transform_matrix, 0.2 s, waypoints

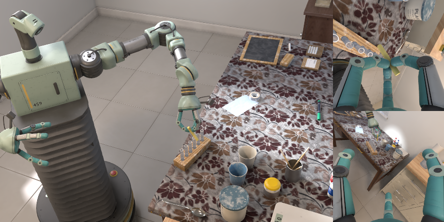R 419 -29 345, 20 94 -26, 97 -22 -4, 142, tips 0 -82 147, 71 41 147, -71 41 147. L 424 519 166, 61 -20 -76, 78 28 55, 5, tips 0 14 133, 6 -3 131, -9 -8 133. Camera 1492 107 1301, -72 21 -66, 35 93 -8
right matrix: 0.099 0.975 0.201 0.419 0.247 -0.220 0.944 -0.029 0.964 -0.043 -0.262 0.345; gripper: 0.142; thumb: 0.000 -0.082 0.147; index: 0.071 0.041 0.147; middle: -0.071 0.041 0.147
left matrix: -0.104 0.783 0.613 0.424 0.937 0.284 -0.204 0.519 -0.334 0.553 -0.763 0.166; gripper: 0.005; thumb: 0.000 0.014 0.133; index: 0.006 -0.003 0.131; middle: -0.009 -0.008 0.133

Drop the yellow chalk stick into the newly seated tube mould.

right matrix: 0.099 0.974 0.202 0.419 0.247 -0.220 0.944 -0.029 0.964 -0.043 -0.262 0.345
left matrix: -0.204 0.764 0.612 0.431 0.847 0.451 -0.282 0.491 -0.491 0.461 -0.739 0.175; gripper: 0.000; thumb: 0.000 0.007 0.128; index: 0.006 -0.004 0.133; middle: -0.004 0.002 0.127
